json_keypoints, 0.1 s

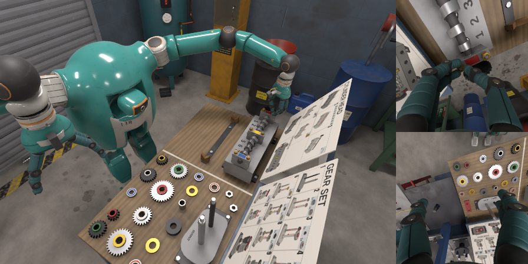R 417 -319 1206, 0 1 -100, 0 100 1, 126, tips 0 -75 146, 12 74 147, -12 74 147. L 539 495 977, 0 -1 -100, -95 31 0, 3, tips 0 11 146, 12 -9 148, -12 -9 147. Base. Camera 845 -343 1629, -49 52 -70, 72 69 1
{"right": {"points": [417.4, -319.7, 1325.5, 417.5, -392.1, 1205.2, 417.5, -246.0, 1205.9], "thumb": [0.0, -74.9, 145.6], "index": [11.5, 73.6, 146.7], "middle": [-11.5, 73.6, 146.7]}, "left": {"points": [538.8, 496.6, 1097.1, 527.4, 498.9, 977.1, 549.7, 491.6, 977.1], "thumb": [0.0, 11.3, 146.1], "index": [11.5, -9.0, 147.8], "middle": [-11.5, -9.4, 147.2]}, "base": [0.0, 0.0, 0.000]}

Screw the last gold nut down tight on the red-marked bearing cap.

{"right": {"points": [417.5, -319.5, 1325.5, 417.5, -392.0, 1205.2, 417.6, -245.9, 1205.9]}, "left": {"points": [539.1, 498.6, 1096.1, 530.9, 504.2, 976.1, 545.7, 490.7, 976.1], "thumb": [0.0, 5.4, 143.1], "index": [11.5, -5.0, 144.8], "middle": [-11.5, -6.4, 145.2]}, "base": [-0.1, 0.0, 0.000]}
